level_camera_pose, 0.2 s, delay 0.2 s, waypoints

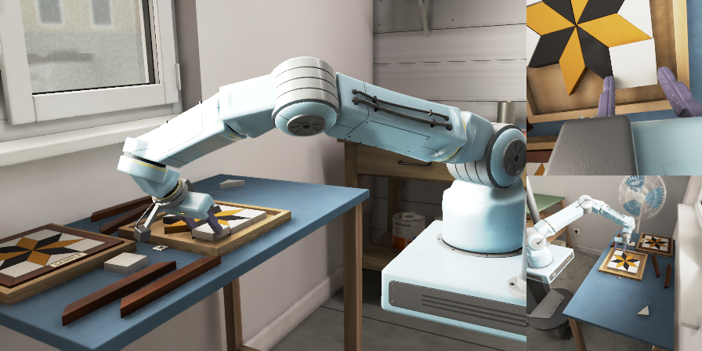R -156 325 1038, 33 80 50, 84 0 -55, 55. Camera 1146, -1 22 98, 100 4 0
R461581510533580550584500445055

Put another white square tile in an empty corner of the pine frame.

R461582510534580550583499444060
